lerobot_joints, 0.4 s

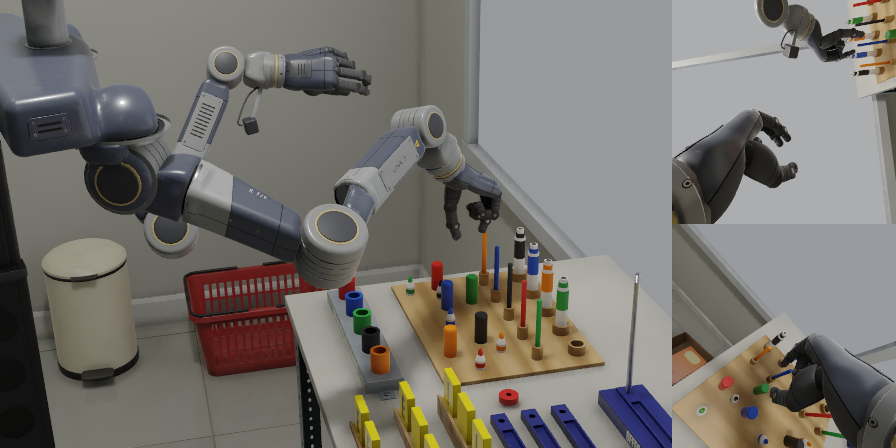R joints 32 71 -68 72 47 -71 31, 657 -182 134, -1 1 -100, 100 5 -1, 22, tips 15 21 124, 15 73 126, 7 43 74, -10 40 66, -22 39 59. L joints -52 46 46 117 -2 -70 -89, 575 89 323, 88 25 -41, -40 85 -34, 33, tips 15 -22 124, 24 -71 125, 6 -71 125, -10 -40 66, -21 -39 59. Torso joints 594. Base. Camera -236 -1629 905, 37 83 -41, 91 -42 -4
{"right_j1.pos": 32.1, "right_j2.pos": 71.3, "right_j3.pos": -67.7, "right_j4.pos": 71.6, "right_j5.pos": 46.8, "right_j6.pos": -71.5, "right_j7.pos": 30.8, "right_grip.pos": 23, "right_thumb_x.pos": 15.2, "right_thumb_y.pos": 21.1, "right_thumb_z.pos": 124.4, "right_index_x.pos": 15.4, "right_index_y.pos": 72.9, "right_index_z.pos": 125.8, "right_middle_x.pos": 6.5, "right_middle_y.pos": 43.1, "right_middle_z.pos": 74.3, "right_ring_x.pos": -9.5, "right_ring_y.pos": 40.0, "right_ring_z.pos": 65.8, "right_little_x.pos": -21.6, "right_little_y.pos": 39.2, "right_little_z.pos": 59.3, "left_j1.pos": -52.0, "left_j2.pos": 46.2, "left_j3.pos": 46.2, "left_j4.pos": 117.2, "left_j5.pos": -1.8, "left_j6.pos": -70.4, "left_j7.pos": -89.4, "left_grip.pos": 35, "left_thumb_x.pos": 15.0, "left_thumb_y.pos": -22.4, "left_thumb_z.pos": 124.0, "left_index_x.pos": 23.8, "left_index_y.pos": -70.5, "left_index_z.pos": 125.4, "left_middle_x.pos": 5.8, "left_middle_y.pos": -70.8, "left_middle_z.pos": 125.3, "left_ring_x.pos": -9.5, "left_ring_y.pos": -40.1, "left_ring_z.pos": 66.4, "left_little_x.pos": -21.2, "left_little_y.pos": -39.0, "left_little_z.pos": 59.4, "t1.pos": 593.8, "forward.pos": 0.0, "left.pos": 0.0, "turn_left.pos": 0.0}

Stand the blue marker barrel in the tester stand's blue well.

{"right_j1.pos": 21.1, "right_j2.pos": 76.7, "right_j3.pos": -64.8, "right_j4.pos": 42.7, "right_j5.pos": 49.1, "right_j6.pos": -61.4, "right_j7.pos": 22.2, "right_grip.pos": 23, "right_thumb_x.pos": 15.5, "right_thumb_y.pos": 21.6, "right_thumb_z.pos": 124.3, "right_index_x.pos": 15.4, "right_index_y.pos": 72.8, "right_index_z.pos": 125.8, "right_middle_x.pos": 6.5, "right_middle_y.pos": 43.2, "right_middle_z.pos": 74.1, "right_ring_x.pos": -9.5, "right_ring_y.pos": 40.0, "right_ring_z.pos": 66.1, "right_little_x.pos": -21.2, "right_little_y.pos": 39.0, "right_little_z.pos": 59.3, "left_j1.pos": -52.1, "left_j2.pos": 46.0, "left_j3.pos": 46.2, "left_j4.pos": 117.3, "left_j5.pos": -1.8, "left_j6.pos": -70.3, "left_j7.pos": -89.4, "left_grip.pos": 34, "left_thumb_x.pos": 15.2, "left_thumb_y.pos": -22.3, "left_thumb_z.pos": 124.0, "left_index_x.pos": 23.8, "left_index_y.pos": -70.5, "left_index_z.pos": 125.4, "left_middle_x.pos": 5.8, "left_middle_y.pos": -71.0, "left_middle_z.pos": 125.4, "left_ring_x.pos": -9.6, "left_ring_y.pos": -40.2, "left_ring_z.pos": 66.6, "left_little_x.pos": -21.1, "left_little_y.pos": -39.4, "left_little_z.pos": 59.9, "t1.pos": 594.6, "forward.pos": 0.0, "left.pos": -0.2, "turn_left.pos": 0.0}
